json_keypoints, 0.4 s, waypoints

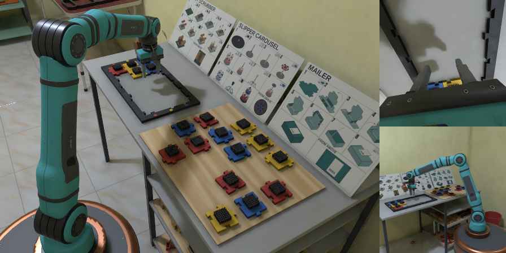R 695 339 78, 0 1 -100, -98 19 0, 58. Camera -84 -807 893, 52 58 -63, 76 -66 2
{"arm": {"points": [695.1, 337.8, 197.8, 733.7, 331.3, 77.8, 656.8, 345.9, 77.8]}}

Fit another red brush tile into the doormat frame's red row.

{"arm": {"points": [680.6, 171.3, 198.4, 719.0, 163.9, 78.4, 642.2, 178.6, 78.4]}}
